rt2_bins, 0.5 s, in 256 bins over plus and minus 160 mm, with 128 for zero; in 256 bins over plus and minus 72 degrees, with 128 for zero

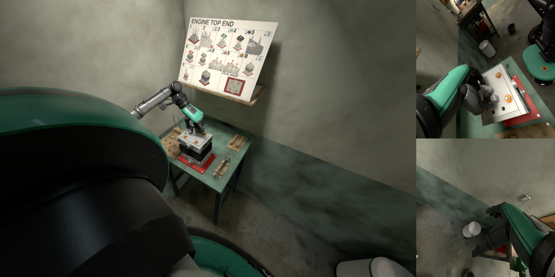R 378 -439 533, 0 0 -100, 100 0 0, 96, tips 15 -12 123, 21 106 124, 4 106 125, -13 107 122, -28 104 102. L 395 458 209, 0 -1 -100, -25 97 -1, 9, tips 17 -30 106, 18 -64 108, 6 -43 74, -10 -41 66, -22 -39 59. Base. Head 43 45. Camera 61 56 679, 52 48 -71, 68 -73 0

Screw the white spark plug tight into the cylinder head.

0 128 128 128 128 128 128 0 128 128 128 128 128 128 128 128 128 128 128 128 128 128 128 128 128 128 128 128 166 231 128 128 128 128 128 128 128 128 128 128 128 128 128 128 128 128 128 128 128 128
